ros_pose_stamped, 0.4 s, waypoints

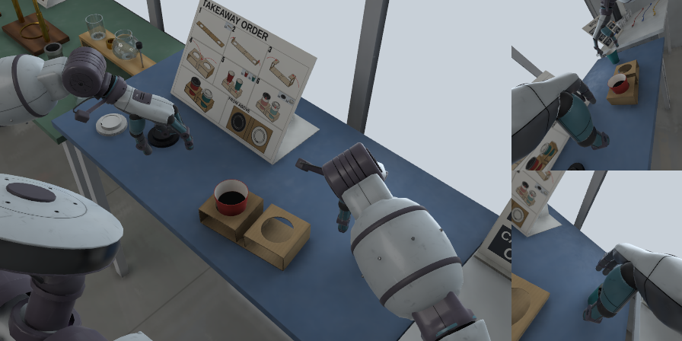R 737 -199 140, 0 0 -100, 100 7 0, 94, tips 21 1 153, 30 115 155, 6 115 155. L 616 241 149, 12 -14 -98, -59 79 -18, 53, tips 21 -8 153, 22 -108 155, 8 -54 93. Base. Camera 9 -501 1067, 54 42 -73, 62 -79 0
right_pose: {position: {x: 0.7366, y: -0.1987, z: 0.1401}, orientation: {x: -0.683, y: -0.731, z: -0.002, w: 0.001}}
right_gripper: {position: 0.0944}
right_thumb: {thumb_x: 0.0210, thumb_y: 0.0006, thumb_z: 0.1532}
right_index: {index_x: 0.0302, index_y: 0.1154, index_z: 0.1547}
right_middle: {middle_x: 0.0056, middle_y: 0.1155, middle_z: 0.1547}
left_pose: {position: {x: 0.6162, y: 0.2415, z: 0.1493}, orientation: {x: -0.315, y: 0.945, z: -0.087, w: 0.033}}
left_gripper: {position: 0.0533}
left_thumb: {thumb_x: 0.0214, thumb_y: -0.0076, thumb_z: 0.1532}
left_index: {index_x: 0.0218, index_y: -0.1084, index_z: 0.1550}
left_middle: {middle_x: 0.0084, middle_y: -0.0542, middle_z: 0.0928}
base: {forward: 0.0000, left: 0.0000, turn_left: 0.000}

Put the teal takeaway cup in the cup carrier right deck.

right_pose: {position: {x: 0.7583, y: -0.2525, z: 0.1276}, orientation: {x: -0.710, y: -0.704, z: -0.001, w: -0.004}}
right_gripper: {position: 0.0946}
right_thumb: {thumb_x: 0.0210, thumb_y: 0.0007, thumb_z: 0.1532}
right_index: {index_x: 0.0301, index_y: 0.1156, index_z: 0.1546}
right_middle: {middle_x: 0.0057, middle_y: 0.1163, middle_z: 0.1547}
left_pose: {position: {x: 0.6162, y: 0.2415, z: 0.1494}, orientation: {x: -0.315, y: 0.945, z: -0.086, w: 0.033}}
left_gripper: {position: 0.0531}
left_thumb: {thumb_x: 0.0214, thumb_y: -0.0080, thumb_z: 0.1528}
left_index: {index_x: 0.0217, index_y: -0.1081, index_z: 0.1550}
